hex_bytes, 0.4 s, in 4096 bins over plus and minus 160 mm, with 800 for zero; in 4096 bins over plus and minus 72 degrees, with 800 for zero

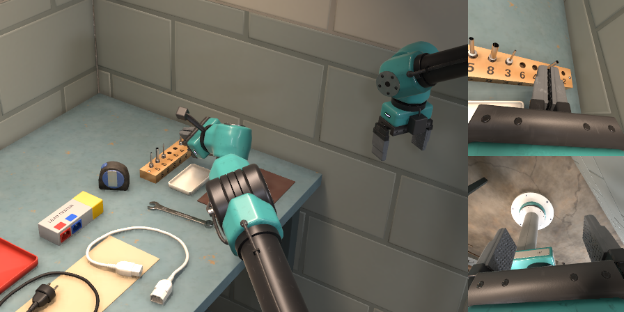R 385 798 1284, 0 100 0, 90 0 44, 94. L -75 955 1550, -58 38 71, 60 -39 70, 2. Camera 1047, 2 55 84, 100 -4 0

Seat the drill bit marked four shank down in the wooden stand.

8008008008008008000008157BE9666B6751AE0FFF
